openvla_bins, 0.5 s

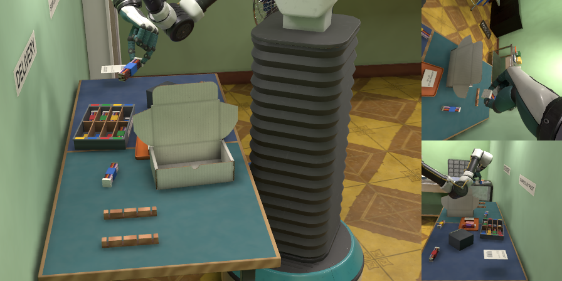R -195 -226 1677, -18 98 2, 92 18 -35, 10, tips 15 27 124, 16 59 125, 6 45 63, -10 43 56, -22 42 51. Base. Camera 881, -1 -89 -46

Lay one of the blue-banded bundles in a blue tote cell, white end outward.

129 128 127 128 128 128 0 128 128 128 128 128 128 128 128 128 128 128 128 128 128 128 125 116 128
